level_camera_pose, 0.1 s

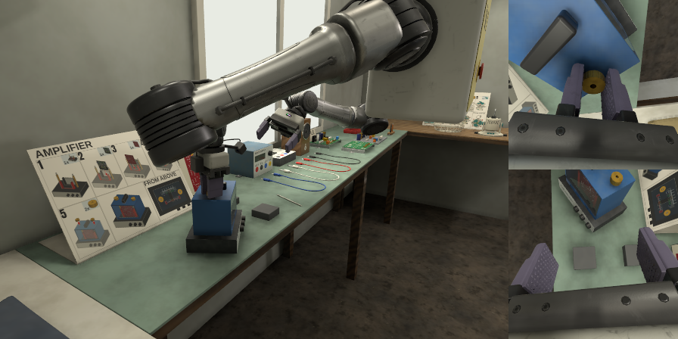R 61 215 1019, -57 58 -59, -81 -29 50, 94. L -107 299 801, 0 100 -1, 57 0 -82, 24. Base. Camera 1209, 0 29 96, 100 0 0
R515554505443558441419471550094 L473575450500600499557500418024 B500500500

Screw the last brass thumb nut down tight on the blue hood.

L473575450500600500542500409000
